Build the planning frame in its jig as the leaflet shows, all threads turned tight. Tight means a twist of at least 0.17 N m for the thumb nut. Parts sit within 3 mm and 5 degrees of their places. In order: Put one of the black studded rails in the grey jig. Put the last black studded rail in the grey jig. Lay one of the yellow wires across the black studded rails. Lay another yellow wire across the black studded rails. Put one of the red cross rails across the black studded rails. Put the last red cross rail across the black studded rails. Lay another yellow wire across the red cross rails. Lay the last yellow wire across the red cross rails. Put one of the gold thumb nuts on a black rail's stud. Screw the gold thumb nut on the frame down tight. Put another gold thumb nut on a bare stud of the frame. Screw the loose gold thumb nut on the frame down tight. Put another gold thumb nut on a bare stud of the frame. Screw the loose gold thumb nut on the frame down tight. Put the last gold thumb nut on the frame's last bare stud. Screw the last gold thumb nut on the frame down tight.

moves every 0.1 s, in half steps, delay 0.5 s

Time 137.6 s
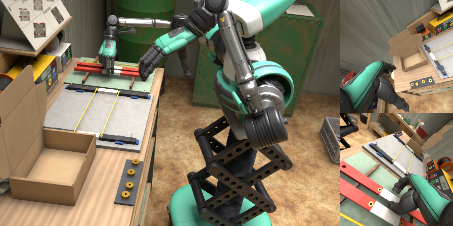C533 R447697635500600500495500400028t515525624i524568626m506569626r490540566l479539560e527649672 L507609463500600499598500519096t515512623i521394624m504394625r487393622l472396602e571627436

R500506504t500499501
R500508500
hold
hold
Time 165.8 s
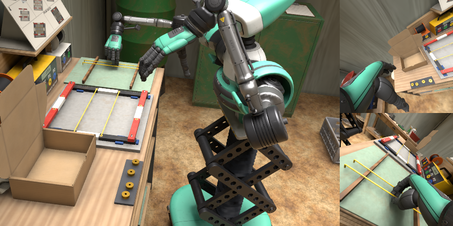C533 R449701663498599488492488401001t515538624i524554626m506554626r490540563l479540557e528651673 L507609463500600499598500519096t515512623i521394624m504394625r487393622l472396602e571627436

R500484500
hold
hold
hold
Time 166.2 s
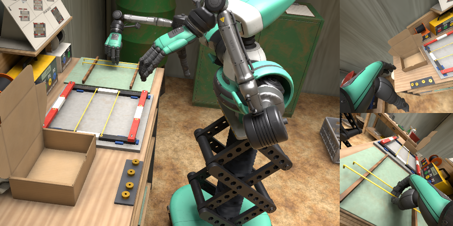C533 R449698663498599488492488401001t515538624i523554626m506555626r490540562l478540557e528650673 L507609463500600499598500519096t515512623i521394624m504394625r487393622l472396602e571627436

hold
R499472492504500500500
R498450478506500500500
R498458446506500500500
R498480414
R497494398e506496504
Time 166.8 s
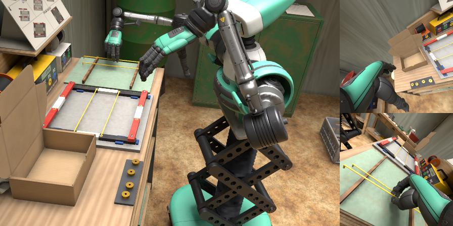C533 R449696663498599488492488401001t515538624i523554626m506555626r490540562l478540557e528649673 L507609463500600499598500519096t515512623i521394624m504394625r487393622l472396602e571627436

R496500396498502500500
R496500396
R496502396
R496502394
